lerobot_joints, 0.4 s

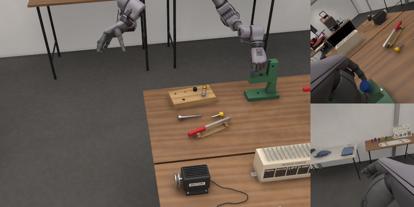R joints 60 0 81 136 103 -82, 722 -307 497, 69 -13 -71, -27 -96 -9, 96, tips 15 -12 123, 26 105 124, 5 106 125, -16 106 122, -40 102 103. L joints 11 33 95 35 -69 -2, 534 450 174, -1 0 -100, -100 9 1, 11, tips 13 -30 124, 22 -68 126, 5 -44 68, -11 -40 61, -27 -38 55. Torso joints 570. Base. Camera 2187 -235 1330, -78 6 -62, 11 99 -4
{"right_j1.pos": 59.6, "right_j2.pos": 0.0, "right_j3.pos": 80.8, "right_j4.pos": 135.7, "right_j5.pos": 103.4, "right_j6.pos": -82.4, "right_grip.pos": 100, "right_thumb_x.pos": 15.0, "right_thumb_y.pos": -12.1, "right_thumb_z.pos": 123.1, "right_index_x.pos": 25.9, "right_index_y.pos": 105.4, "right_index_z.pos": 124.4, "right_middle_x.pos": 5.0, "right_middle_y.pos": 106.3, "right_middle_z.pos": 125.3, "right_ring_x.pos": -16.1, "right_ring_y.pos": 106.2, "right_ring_z.pos": 121.7, "right_little_x.pos": -39.7, "right_little_y.pos": 102.0, "right_little_z.pos": 103.2, "left_j1.pos": 11.1, "left_j2.pos": 32.9, "left_j3.pos": 94.8, "left_j4.pos": 35.3, "left_j5.pos": -68.7, "left_j6.pos": -2.3, "left_grip.pos": 12, "left_thumb_x.pos": 13.0, "left_thumb_y.pos": -29.5, "left_thumb_z.pos": 123.7, "left_index_x.pos": 22.3, "left_index_y.pos": -68.0, "left_index_z.pos": 125.7, "left_middle_x.pos": 5.0, "left_middle_y.pos": -43.7, "left_middle_z.pos": 68.3, "left_ring_x.pos": -11.5, "left_ring_y.pos": -40.4, "left_ring_z.pos": 60.5, "left_little_x.pos": -27.2, "left_little_y.pos": -37.8, "left_little_z.pos": 54.9, "t1.pos": 570.4, "forward.pos": 0.0, "left.pos": 0.0, "turn_left.pos": 0.0}

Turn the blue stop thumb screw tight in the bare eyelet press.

{"right_j1.pos": 59.5, "right_j2.pos": -0.1, "right_j3.pos": 80.8, "right_j4.pos": 135.6, "right_j5.pos": 103.4, "right_j6.pos": -82.3, "right_grip.pos": 100, "right_thumb_x.pos": 15.0, "right_thumb_y.pos": -12.0, "right_thumb_z.pos": 123.1, "right_index_x.pos": 25.9, "right_index_y.pos": 105.4, "right_index_z.pos": 124.4, "right_middle_x.pos": 5.0, "right_middle_y.pos": 106.3, "right_middle_z.pos": 125.3, "right_ring_x.pos": -16.1, "right_ring_y.pos": 106.2, "right_ring_z.pos": 121.8, "right_little_x.pos": -39.7, "right_little_y.pos": 102.0, "right_little_z.pos": 103.2, "left_j1.pos": 15.6, "left_j2.pos": 15.6, "left_j3.pos": 90.8, "left_j4.pos": -12.5, "left_j5.pos": -81.9, "left_j6.pos": 48.3, "left_grip.pos": 20, "left_thumb_x.pos": 14.5, "left_thumb_y.pos": -24.4, "left_thumb_z.pos": 124.3, "left_index_x.pos": 22.5, "left_index_y.pos": -70.4, "left_index_z.pos": 125.5, "left_middle_x.pos": 5.0, "left_middle_y.pos": -43.6, "left_middle_z.pos": 73.7, "left_ring_x.pos": -11.4, "left_ring_y.pos": -40.4, "left_ring_z.pos": 65.7, "left_little_x.pos": -27.2, "left_little_y.pos": -37.8, "left_little_z.pos": 58.0, "t1.pos": 570.5, "forward.pos": 0.1, "left.pos": 0.1, "turn_left.pos": 0.0}
